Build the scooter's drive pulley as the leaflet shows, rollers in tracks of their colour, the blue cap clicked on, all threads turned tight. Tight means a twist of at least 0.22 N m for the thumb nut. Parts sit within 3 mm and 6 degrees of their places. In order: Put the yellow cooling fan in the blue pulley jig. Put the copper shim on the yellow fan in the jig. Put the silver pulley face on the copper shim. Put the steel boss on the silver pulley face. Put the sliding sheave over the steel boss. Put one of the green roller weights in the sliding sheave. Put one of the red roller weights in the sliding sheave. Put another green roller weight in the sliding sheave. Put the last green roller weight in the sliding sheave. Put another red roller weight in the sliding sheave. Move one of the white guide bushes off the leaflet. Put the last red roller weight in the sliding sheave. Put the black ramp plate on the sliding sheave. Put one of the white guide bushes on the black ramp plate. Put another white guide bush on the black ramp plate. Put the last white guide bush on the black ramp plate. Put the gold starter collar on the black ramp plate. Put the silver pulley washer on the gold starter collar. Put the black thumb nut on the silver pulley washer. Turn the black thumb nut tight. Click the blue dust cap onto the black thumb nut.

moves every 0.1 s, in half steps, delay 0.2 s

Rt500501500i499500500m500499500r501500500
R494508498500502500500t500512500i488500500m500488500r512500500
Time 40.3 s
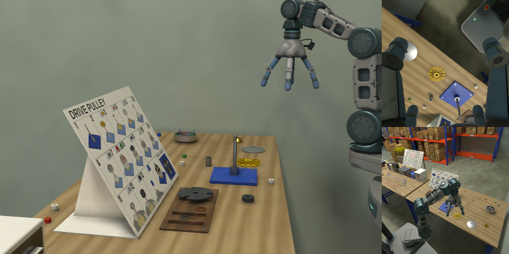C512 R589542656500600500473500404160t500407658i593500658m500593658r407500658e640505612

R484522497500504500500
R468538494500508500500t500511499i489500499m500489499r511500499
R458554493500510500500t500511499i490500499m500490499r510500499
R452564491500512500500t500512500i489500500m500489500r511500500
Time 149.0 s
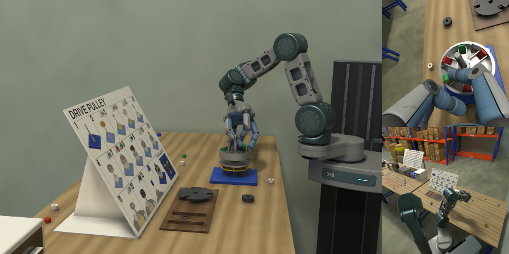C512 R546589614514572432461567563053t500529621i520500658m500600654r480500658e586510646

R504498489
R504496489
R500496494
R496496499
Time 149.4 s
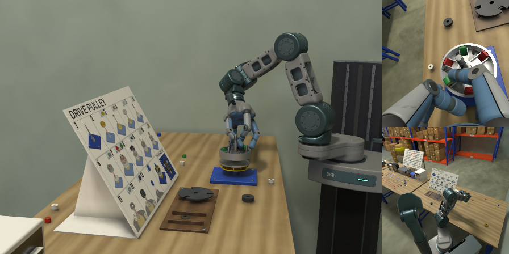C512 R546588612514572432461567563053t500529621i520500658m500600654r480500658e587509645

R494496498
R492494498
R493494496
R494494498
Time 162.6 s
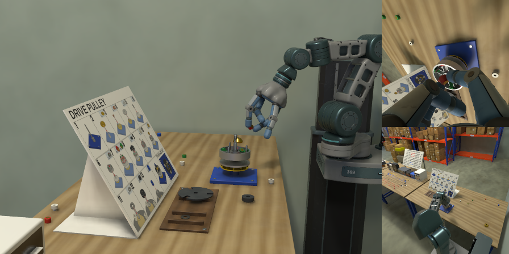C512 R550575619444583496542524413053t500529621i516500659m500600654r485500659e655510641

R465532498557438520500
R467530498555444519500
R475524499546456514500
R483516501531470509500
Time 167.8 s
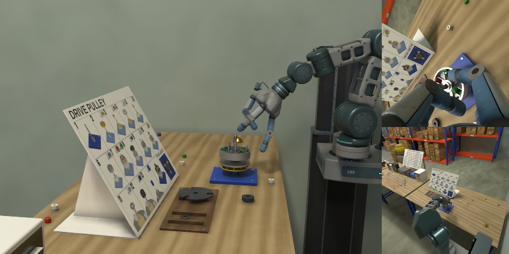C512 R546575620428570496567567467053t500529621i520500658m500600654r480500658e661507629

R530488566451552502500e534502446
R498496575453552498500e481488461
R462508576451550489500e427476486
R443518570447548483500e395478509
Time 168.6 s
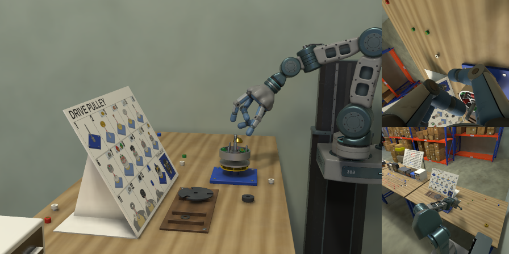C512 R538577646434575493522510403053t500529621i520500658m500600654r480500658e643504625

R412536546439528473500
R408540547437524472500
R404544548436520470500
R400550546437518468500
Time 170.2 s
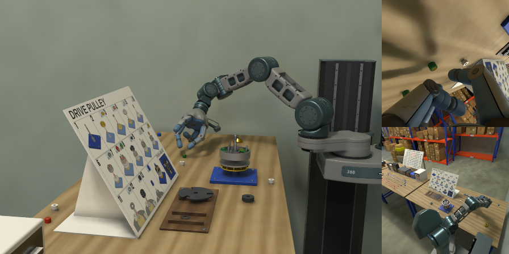C512 R495604667466568435468427440053t500529621i520500658m500600654r480500658e570533689

R497534501
R500526500
R499520502
hold
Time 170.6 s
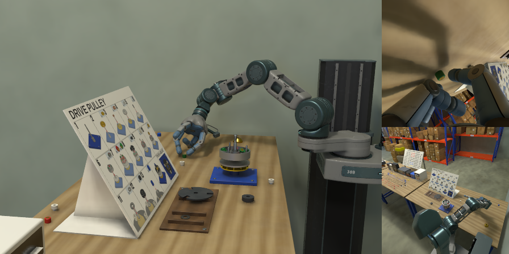C512 R494611667466568435468427440053t500529621i520500658m500600654r480500658e569536690

hold
Rr499500499
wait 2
Ri496500500r504500500
hold
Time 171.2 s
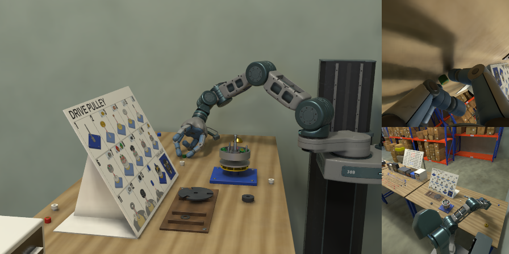C512 R494612667466568435468427440053t500529621i520500658m500600654r480500657e569537690

Ri496500500r504500500
Ri495500499r504500500
Ri495500499r504500500
Ri495500500r504500500
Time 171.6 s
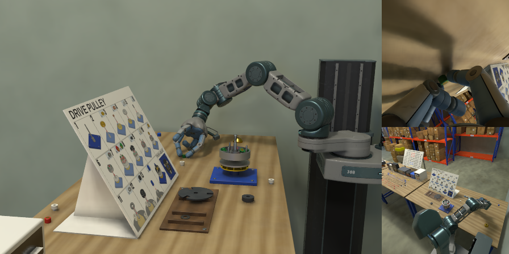C512 R494612667466568435468427440053t500529621i516500658m500600654r484500658e569537690

Rr504500500
Ri494500499r505500499
Rr506500499
Ri494500497r506500498
hold
R501502498
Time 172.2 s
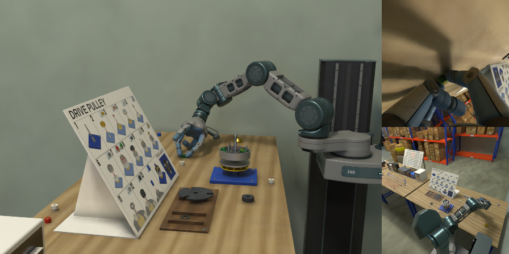C512 R494612667466568435468427440053t500529621i515500659m500600654r484500660e569537690

hold
hold
R500498500
R500492500
R500484500
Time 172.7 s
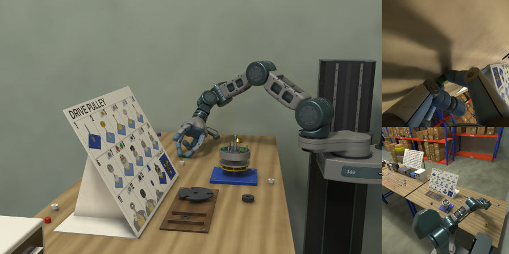C512 R495612667466568435468427440053t500529621i515500659m500600654r484500660e569537690

R500472500
R500458500
R500460500
R501478498
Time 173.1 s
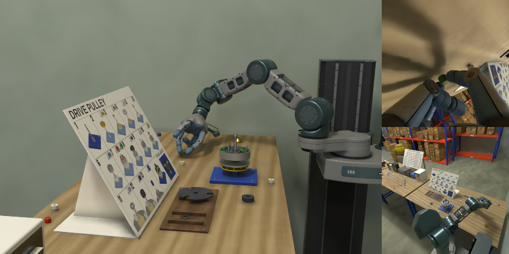C512 R494606667466568435468427440053t500529621i515500659m500600654r484500660e570534690

R501494498
hold
hold
R509484484508500507500
R519466466519498512500
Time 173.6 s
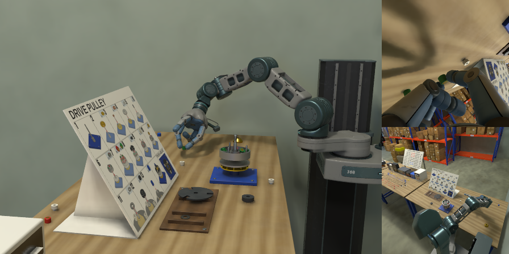C512 R495603667466568435468427440053t500529621i515500659m500600654r484500660e570533690

R536444438536494520500
R547432424550488528500
R555424412560482535500
R556424408563476539500
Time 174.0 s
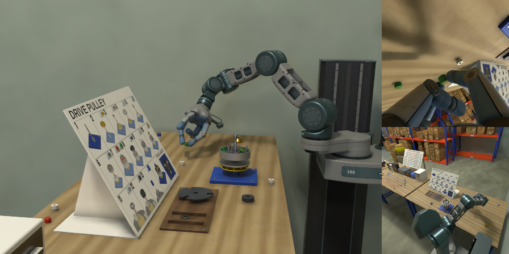C512 R499596659460575447477436427053t500529621i515500659m500600654r484500660e585519668

R556428408568470538500
R555432410568466536500
R558434407569462534500
R558438407567460533500
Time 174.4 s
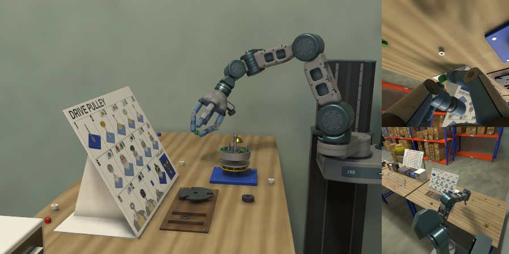C512 R510581641445580473507473404053t500529621i515500659m500600654r484500660e613507638

R559444403566456529500
R561450399567454527500
R561462398568454523500
R562478396568452517500
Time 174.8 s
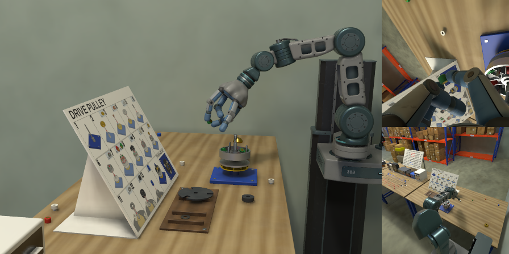C512 R521568622433574492537523410053t500529621i515500659m500600654r484500660e638504626

R558508401570452509500
R551538411573456502500
R538568432575462494500
R522584455574468490500
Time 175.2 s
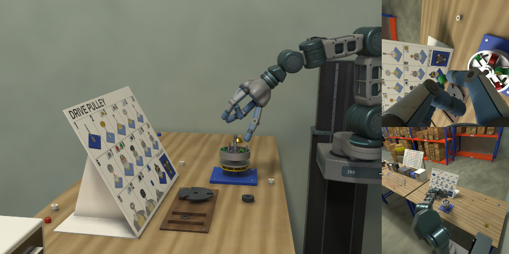C512 R533566602427568502558563449053t500529621i515500659m500600654r484500660e646504621

R510576476562476490500
R504554489544484493500
R503526497522492496500
R502510501507498498500
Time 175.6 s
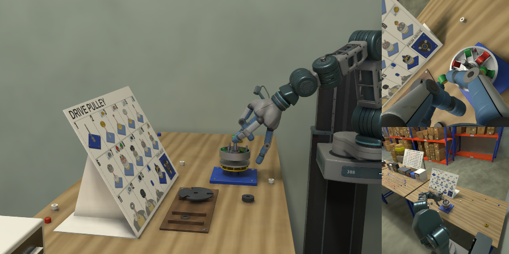C512 R538581594430568520569572496053t500529621i515500659m500600654r484500660e638508609

hold
hold
hold
R499512504500500494500
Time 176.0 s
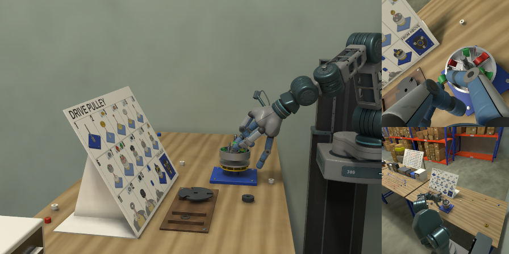C512 R538584594430568523570572502053t500529621i515500659m500600654r484500660e637509608

R498522508499500489500
R496524507499500491500
R499518504
R502510501
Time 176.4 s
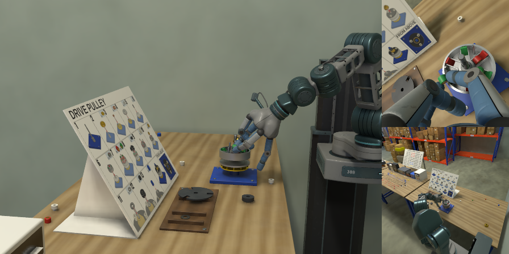C512 R538587595434571522573568502053t500529621i515500659m500600654r484500660e635509609

R501506498
hold
hold
hold
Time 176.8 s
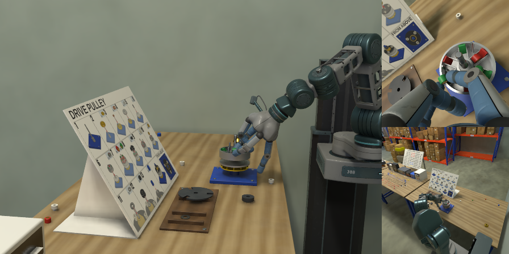C512 R538589595434572522574568501053t500529621i515500659m500600654r484500660e635509608

Ri503500500r497500500
Ri504500500r496500500
Ri504500500r496500500
hold
Ri501500499r499500499
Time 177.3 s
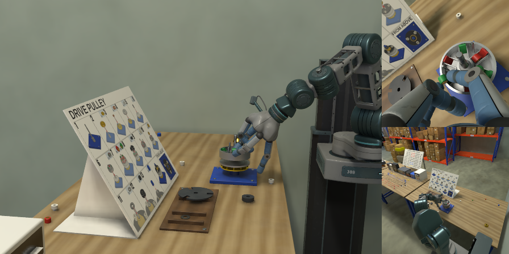C512 R538589595434572522574568501053t500529621i518500659m500600654r482500660e635509608

Rr499500499
hold
Ri501500499r500500499
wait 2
R494500500r500500499
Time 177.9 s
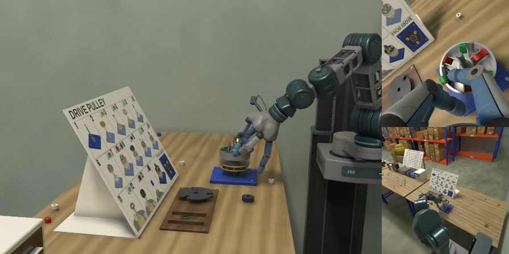C512 R538589595434572522574568501053t500529621i520500658m500600654r480500658e635509608

R485498502
R487496502
R495496503
R503496505
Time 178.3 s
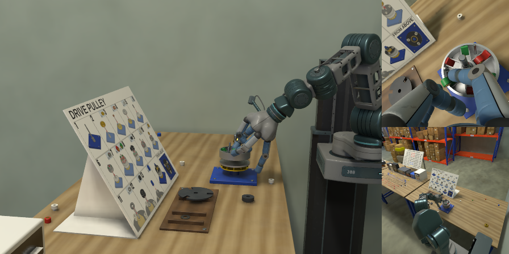C512 R536588595434572522574568501053t500529621i520500657m500600654r480500657e633510608

R502496507
R501494509
R501494509
R500494506
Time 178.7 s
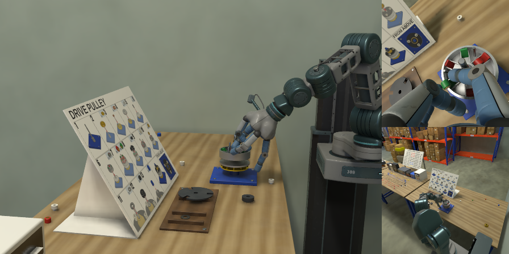C512 R536587596434572522574568501053t500529621i520500657m500600654r480500657e634509609

R499494502
R499484497i502500501
R500474494i503500501
R509462490i503500501
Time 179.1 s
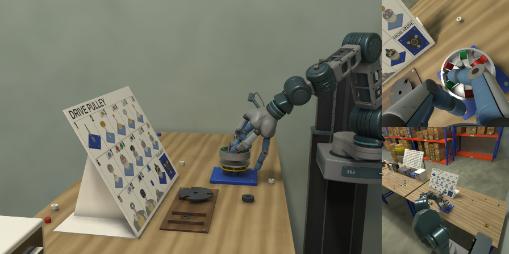C512 R536586597434572522574568501053t500529621i519500657m500600654r480500657e635509610

R519458491i501500500
R518462495i499500500
R509472497
R503486499
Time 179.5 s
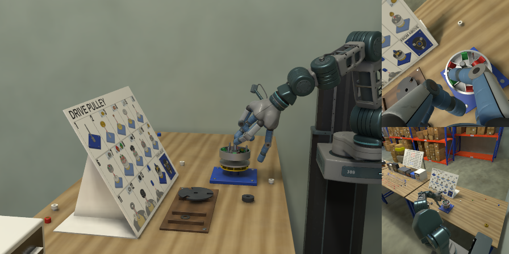C512 R539578595434571522574568501053t500529621i521500658m500600654r480500657e639507611

hold
hold
hold
R483494493489504503500
R462486486474512504500
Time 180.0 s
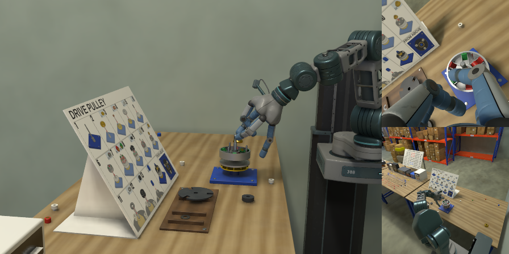C512 R539576595434572522574568501053t500529621i520500658m500600654r480500657e639507611

R435482492458520506500
R416480501446526506500
R407484521442532505500
R409492543443536501500
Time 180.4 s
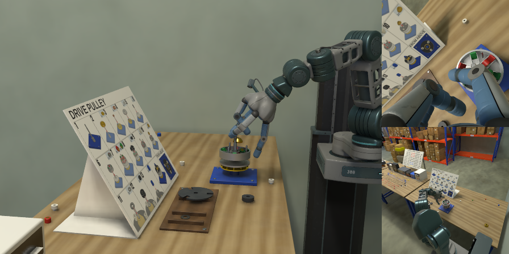C512 R530573593433573514570568479053t500529621i520500658m500600654r480500657e633507613

R415502559444538497500
R421508572445540494500
R429512581446542492500
R433516586446542492500
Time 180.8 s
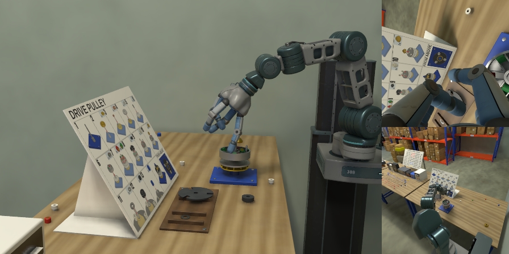C512 R512572602435576501558551437053t500529621i520500658m500600654r480500657e620508620

R440520590447540490500
R444520594447540488500
R448524595448540484500
R449526595447540483500
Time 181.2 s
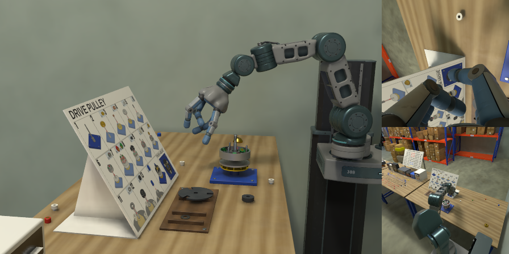C512 R498576619439579491537518409053t500529621i520500658m500600654r480500657e607510630

R451530598447540481500
R453532598447538481500
R455536599446536479500
R458538602444536478500
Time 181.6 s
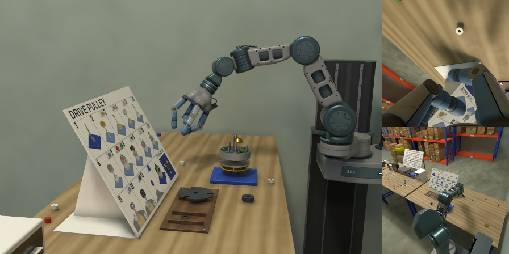C512 R488581639445581479508480402053t500529621i520500658m500600654r480500657e591514646

R459542606444534478500
R459546606444530476500
R461556605446526477500
R465562600448522478500
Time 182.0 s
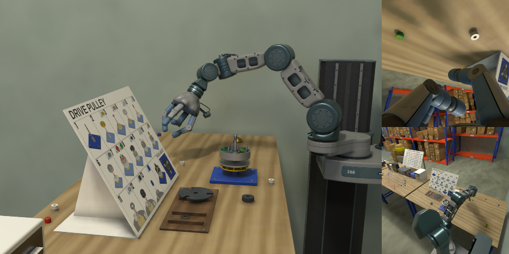C512 R480589659449577462478446419053t500529621i520500658m500600654r480500657e574524671

R475558574459514483500
R488548546473508487500
R495528517485504493500
R499510504
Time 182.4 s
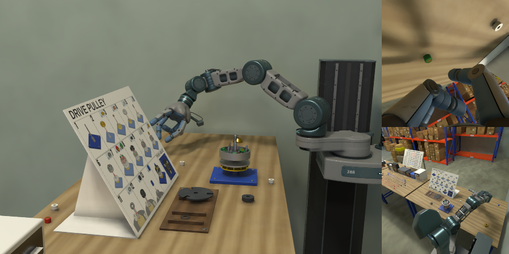C512 R473601677454570445459429443053t500529621i520500658m500600654r480500657e563540696

hold
hold
hold
R501514498
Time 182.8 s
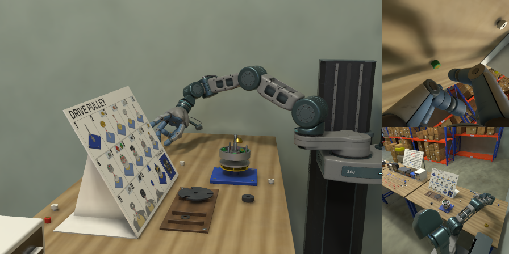C512 R473603678454568443457427447053t500529621i520500658m500600654r480500657e562542697

R502528494
R502534494
R501534496
R502528501500500500500
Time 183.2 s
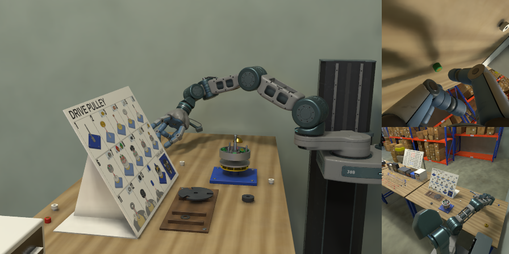C512 R473607677454568443458427447053t500529621i520500658m500600654r480500657e561543697

R501520498
hold
hold
hold
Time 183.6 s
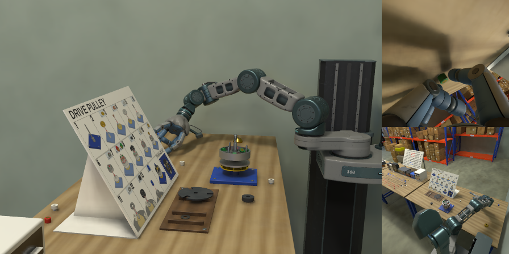C512 R473612677454568443458427447053t500529621i520500658m500600654r480500657e561545697

R500502500
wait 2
Ri502500500r504500500
Ri496500500
Rr504500500
Rr504500500
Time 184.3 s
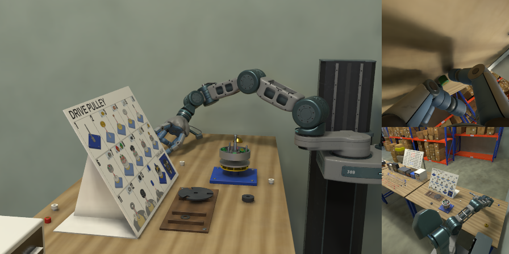C512 R473612677454568443458427447053t500529621i520500658m500600654r483500657e561545697

Rr505500500
hold
Rr505500500
R500502500r506500498
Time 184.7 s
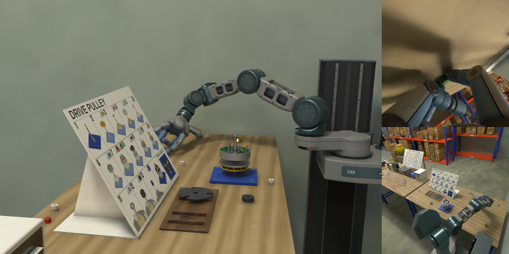C512 R473612677454568443457427447053t500529621i518500658m500600654r486500658e561545697

hold
Ri497500499
hold
hold
R500500500
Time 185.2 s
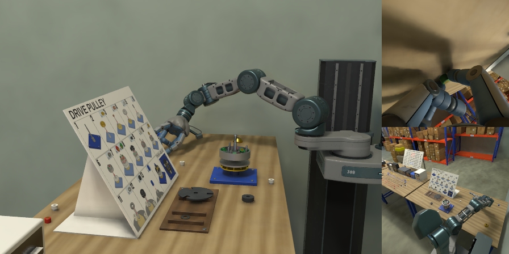C512 R473612677454568443458427447053t500529621i518500659m500600654r487500658e561545697

R500496500
R500488500
R501478498
R501464498r504500499
R500454500
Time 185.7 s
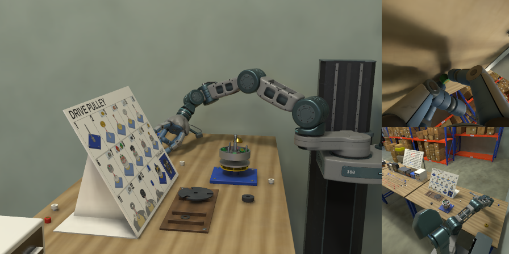C512 R473610677454568443457427446053t500529621i519500659m500600654r487500658e561544697

R500466500
Rr504500498
hold
hold
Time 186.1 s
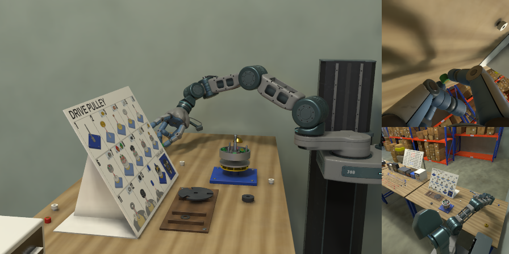C512 R473604677454568443457427446053t500529621i519500659m500600654r487500659e562542697

hold
R509494490491512489500
R522486477482526476500
R535478463473540460500
